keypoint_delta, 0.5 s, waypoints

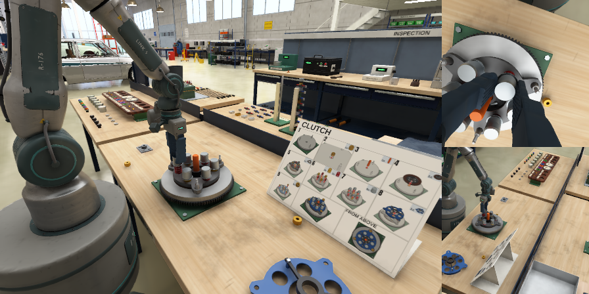R -163 369 716, 0 100 0, -60 0 80, 30. Base. Camera 494, 0 42 91, 100 1 0

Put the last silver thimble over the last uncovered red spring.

R500513499482499524518499476 B500500500
